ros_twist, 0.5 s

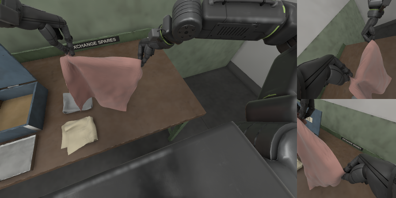R 443 -113 258, -11 37 -92, 98 22 -3, 0, tips 12 36 104, 20 38 104, 5 41 107, -9 36 47, -18 35 42. L 453 90 350, 0 0 -100, -78 63 0, 0, tips 10 -37 104, 20 -40 105, 5 -42 106, -9 -36 47, -18 -35 43. Base. Head -20 58. Camera 118 -24 545, 50 -18 -85, -34 -94 0

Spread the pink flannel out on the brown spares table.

right_twist: {linear: {x: 0.003, y: -0.013, z: 0.052}, angular: {x: -0.34, y: -0.10, z: -0.04}}
right_gripper: {position: 0.000}
right_thumb: {thumb_x: 0.000, thumb_y: 0.000, thumb_z: 0.000}
right_index: {index_x: 0.000, index_y: 0.000, index_z: 0.000}
right_middle: {middle_x: 0.000, middle_y: 0.000, middle_z: 0.000}
right_ring: {ring_x: 0.000, ring_y: 0.000, ring_z: 0.000}
right_little: {little_x: 0.000, little_y: 0.000, little_z: 0.000}
left_twist: {linear: {x: -0.005, y: 0.011, z: -0.028}, angular: {x: 0.00, y: 0.00, z: 0.44}}
left_gripper: {position: 0.000}
left_thumb: {thumb_x: 0.000, thumb_y: 0.000, thumb_z: 0.000}
left_index: {index_x: 0.000, index_y: 0.000, index_z: 0.000}
left_middle: {middle_x: 0.000, middle_y: 0.000, middle_z: 0.000}
left_ring: {ring_x: 0.000, ring_y: 0.000, ring_z: 0.000}
left_little: {little_x: 0.000, little_y: 0.000, little_z: 0.000}
cmd_vel: {linear: {x: 0.000, y: 0.000}, angular: {z: 0.000}}
head: {pan: 0.00, tilt: 0.00}
